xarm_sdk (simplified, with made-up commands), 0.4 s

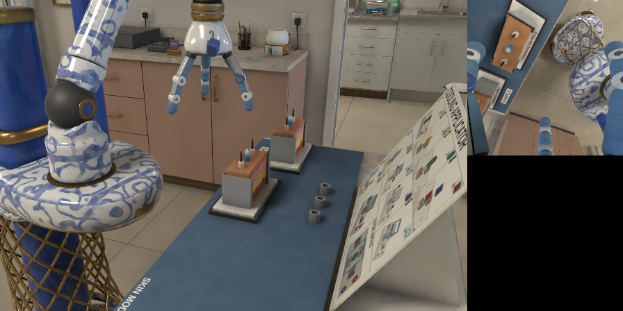R 390 87 236, -1 -1 -100, -97 -25 1, 142, tips 0 -82 147, 72 41 147, -71 41 147. Base. Camera 895 -534 473, -53 74 -41, 81 58 0
arm.set_servo_cartesian([390.3, 86.6, 236.1, 179.3, -0.6, -75.7])
arm.set_gripper_position(850)
arm.move_thumb(0.0, -82.0, 146.5)
arm.move_index(71.5, 40.9, 147.0)
arm.move_middle(-71.5, 41.4, 146.9)
base.move(0.0, 0.0, 0.0)

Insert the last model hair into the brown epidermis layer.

finish()
